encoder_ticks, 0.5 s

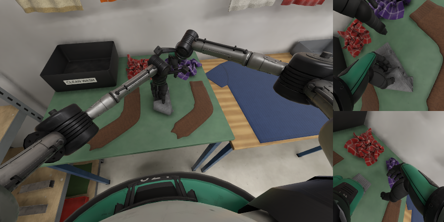R joints 72 34 -81 79 47 -58 49, 616 -129 986, 0 -1 -100, 100 8 0, 55, tips 15 12 124, 21 82 125, 4 82 125, -13 82 121, -27 84 110. L joints 54 0 -63 60 33 -81 49, 509 -60 903, -36 2 -93, -93 3 36, 31, tips 15 -24 124, 21 -70 126, 4 -70 125, -14 -70 123, -29 -70 110. Torso joints 377. Base. Head -9 54. Camera 80 -11 1424, 56 -9 -82, -15 -99 0
2862,2434,1124,2950,2581,1386,2609,55,15,12,124,21,82,125,4,82,125,-13,82,121,-27,84,110,2665,2046,1337,2731,2424,1126,2604,31,15,-24,124,21,-70,126,4,-70,125,-14,-70,123,-29,-70,110,377,0,0,2048,1950,2667

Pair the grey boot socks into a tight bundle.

2863,2434,1125,2950,2581,1385,2608,56,15,11,124,21,82,125,4,82,125,-13,82,121,-27,84,110,2651,2070,1325,2788,2391,1134,2636,36,15,-22,124,21,-72,125,4,-72,126,-13,-73,122,-27,-75,109,377,0,0,2048,1950,2667
